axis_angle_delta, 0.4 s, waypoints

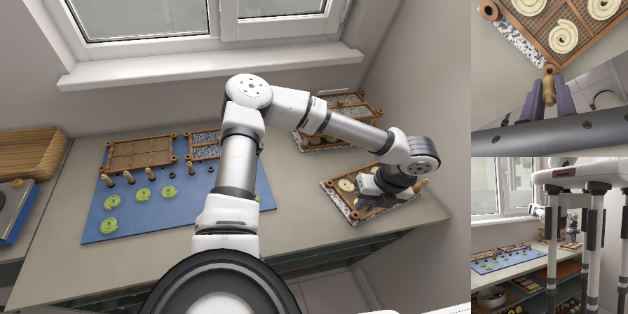R 451 -423 850, -1 0 -100, -32 -95 0, 17. Base. Head -10 50. Camera 245 -14 1401, 63 -11 -77, -18 -98 0

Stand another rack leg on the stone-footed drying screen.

position: 0.1 -0.1 -1.1; rotation: -0.25 -0.93 -0.27 0.4; gripper: 1.2
base: 0.0 0.0 0.0
head: 0.5 0.0
